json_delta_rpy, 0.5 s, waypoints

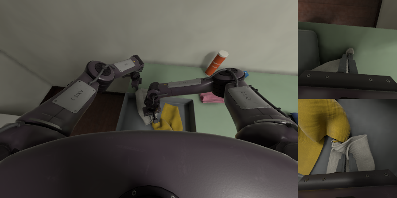R 354 -14 33, -1 4 -100, -29 96 4, 8. L 593 100 26, -5 1 -100, 99 -12 -5, 5. Base. Head 0 62. Camera 121 0 725, 47 0 -89, 0 -100 0

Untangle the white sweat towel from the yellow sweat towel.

{"right": {"position": {"x": -0.5, "y": 0.6, "z": 2.9}, "rotation": {"roll": 0.0, "pitch": -0.1, "yaw": 0.0}, "grip": 0.00}, "left": {"position": {"x": -0.1, "y": 0.1, "z": 0.4}, "grip": 0.00}, "base": {"forward": -0.1, "left": 0.2, "turn_left": 0.0}}
